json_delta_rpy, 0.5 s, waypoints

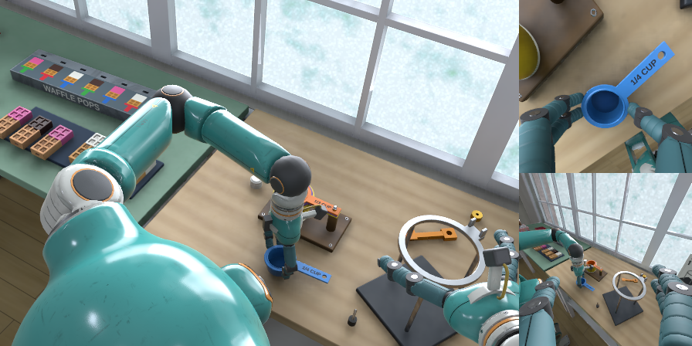R 293 -226 409, 57 73 -37, 81 -57 11, 126, tips 0 -75 146, 12 74 147, -12 74 147. L 354 85 35, 0 0 -100, -48 -88 0, 59, tips 0 39 145, 12 -38 146, -12 -37 146. Base. Camera -198 -360 988, 51 48 -71, 72 -69 5

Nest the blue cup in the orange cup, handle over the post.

{"left": {"position": {"x": 0.6, "y": 0.1, "z": 15.5}, "rotation": {"roll": -0.2, "pitch": -0.3, "yaw": 0.0}, "grip": 0.35, "thumb": {"thumb_x": 0.0, "thumb_y": -8.8, "thumb_z": -1.0}, "index": {"index_x": 0.0, "index_y": 8.2, "index_z": -1.0}, "middle": {"middle_x": 0.0, "middle_y": 7.5, "middle_z": -1.0}}, "base": {"forward": 0.1, "left": 0.1, "turn_left": 0.0}}
